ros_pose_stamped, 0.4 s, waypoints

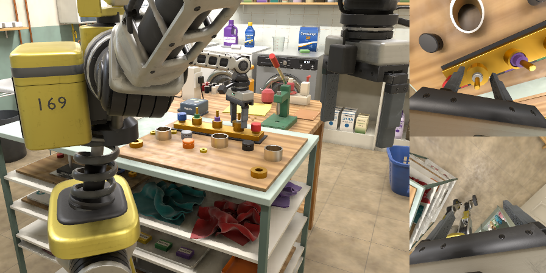R 342 -317 314, 0 0 -100, 0 -100 0, 110. L 508 449 69, 0 0 -100, -15 99 0, 59. Base. Camera -26 -730 482, 31 89 -34, 95 -33 0
right_pose: {position: {x: 0.3415, y: -0.3166, z: 0.3142}, orientation: {x: 1.000, y: 0.000, z: 0.000, w: 0.000}}
right_gripper: {position: 0.1100}
left_pose: {position: {x: 0.5082, y: 0.4485, z: 0.0690}, orientation: {x: -0.075, y: 0.997, z: 0.000, w: 0.001}}
left_gripper: {position: 0.0588}
base: {forward: 0.0000, left: 0.0000, turn_left: 0.000}

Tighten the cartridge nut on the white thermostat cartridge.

right_pose: {position: {x: 0.3425, y: -0.3161, z: 0.3147}, orientation: {x: 1.000, y: 0.000, z: 0.000, w: 0.000}}
left_pose: {position: {x: 0.5080, y: 0.4486, z: 0.0697}, orientation: {x: -0.381, y: 0.925, z: 0.000, w: 0.001}}
base: {forward: -0.0002, left: 0.0001, turn_left: 0.000}
